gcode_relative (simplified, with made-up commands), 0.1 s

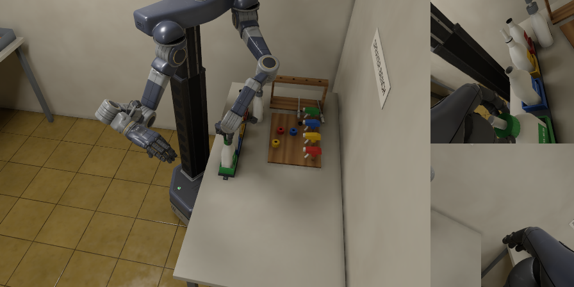R 382 -502 411, 39 15 -91, 85 31 42, 96, tips 15 -12 123, 21 106 124, 4 106 125, -13 107 122, -28 104 102. L 325 -126 200, 0 -1 -100, 87 -49 0, 30, tips 15 -24 124, 25 -68 125, 5 -68 125, -10 -42 57, -22 -42 51. Base. Camera 1171 -918 1331, -54 46 -71, 66 75 -3

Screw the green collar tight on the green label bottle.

T2 G91 G1 X-0.5 Y0.0 Z-0.1 A0.0 B0.2 C-8.7 S14.7
